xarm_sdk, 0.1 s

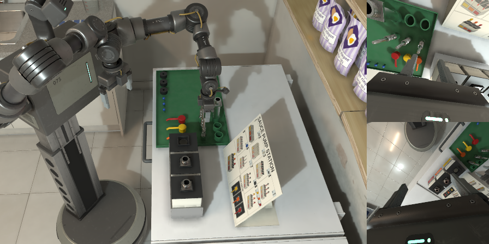R 313 49 543, 0 0 -100, 0 100 0, 110. L 475 422 218, 1 0 -100, 62 -78 0, 53. Base. Camera 1050 -587 1434, -39 55 -74, 82 58 0
right.set_servo_cartesian([313.1, 49.2, 542.6, 180.0, 0.0, -179.9])
right.set_gripper_position(850)
left.set_servo_cartesian([474.9, 422.3, 217.7, 179.9, -0.3, 38.5])
left.set_gripper_position(406)
base.move(0.0, 0.0, 0.0)

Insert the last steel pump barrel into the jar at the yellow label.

right.set_servo_cartesian([313.1, 48.3, 542.4, 180.0, 0.0, -180.0])
left.set_servo_cartesian([462.2, 477.2, 211.5, 180.1, -0.4, 38.6])
base.move(-0.1, 0.0, 0.0)
